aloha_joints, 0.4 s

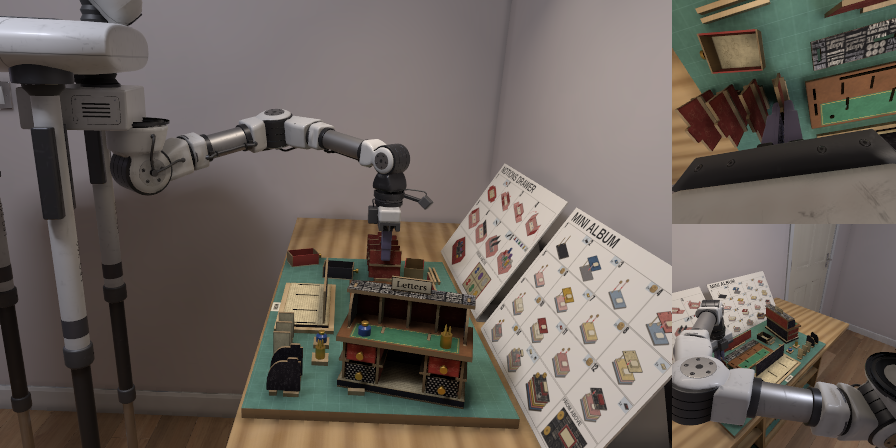R joints -36 102 96 91 78 84 -44, 788 -92 86, 0 0 -100, -17 -99 0, 4. Torso joints 609. Base. Camera 480 -1208 506, 16 94 -29, 99 -16 3
[-0.624, 1.781, 1.678, 1.582, 1.361, 1.458, -0.764, 0.03, 0.609, 0.000, 0.000, 0.000]

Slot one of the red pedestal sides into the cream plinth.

[-0.625, 1.789, 1.670, 1.580, 1.353, 1.465, -0.763, 0.00, 0.609, 0.000, 0.000, 0.000]
